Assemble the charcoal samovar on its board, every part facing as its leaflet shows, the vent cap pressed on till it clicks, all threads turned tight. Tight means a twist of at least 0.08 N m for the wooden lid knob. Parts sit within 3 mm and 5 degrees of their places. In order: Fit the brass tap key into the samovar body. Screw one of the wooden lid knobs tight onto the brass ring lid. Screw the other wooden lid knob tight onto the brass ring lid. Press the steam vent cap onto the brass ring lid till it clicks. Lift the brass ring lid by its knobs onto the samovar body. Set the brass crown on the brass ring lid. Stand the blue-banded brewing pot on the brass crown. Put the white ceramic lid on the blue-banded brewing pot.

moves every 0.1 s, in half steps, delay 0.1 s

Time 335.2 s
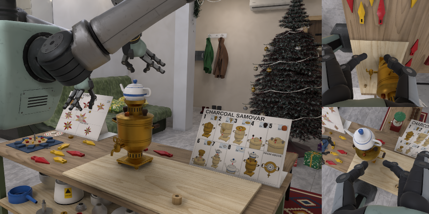C511 R477516537509577563599500485035t500473645i523598633m500525646r477603629e514457433 L410565585500600500561500579039t500530645i523400631m500472646r477400631e341465570

hold
hold
Ri500504496
R498498498
hold
hold
Ri500504496
hold
hold
hold
Ri500504496
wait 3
Ri500504497
hold
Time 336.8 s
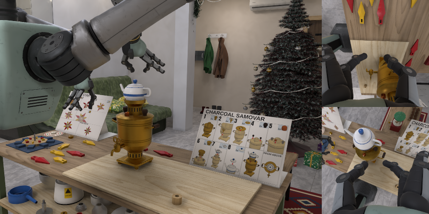C511 R477516537509577563599500485035t500473645i523597634m500525646r477603629e514457433 L410565585500600500561500579039t500530645i523400631m500472646r477400631e341465570

hold
Ri500504496
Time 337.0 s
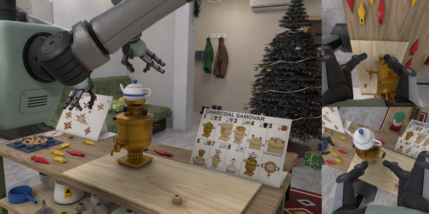C511 R477516537509577563599500485035t500473645i523599632m500525646r477603629e514457433 L410565585500600500561500579039t500530645i523400631m500472646r477400631e341465570

hold
Ri500504497
Ri500503498
Ri500504497
Ri500501499
done
